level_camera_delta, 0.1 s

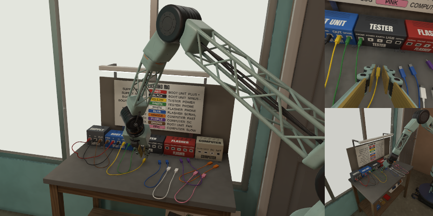R -80 638 1240, 13 82 55, 97 0 -23, 22. Camera 694, 1 28 96, 100 -4 0

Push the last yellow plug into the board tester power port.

R500521499500500500500
